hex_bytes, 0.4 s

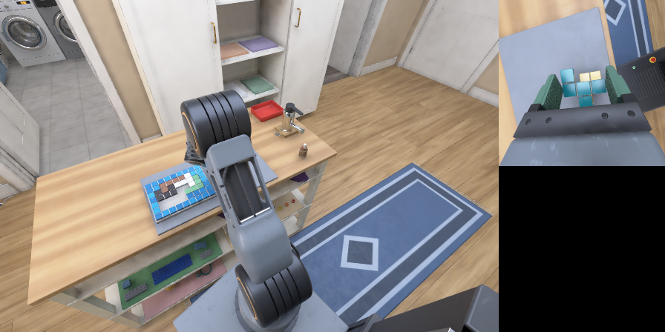R -53 624 555, 59 75 30, 45 0 -89, 72. Base. Camera 1514, 0 74 67, 100 0 0

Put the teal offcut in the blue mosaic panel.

48E76B4F18348047A2560800800800
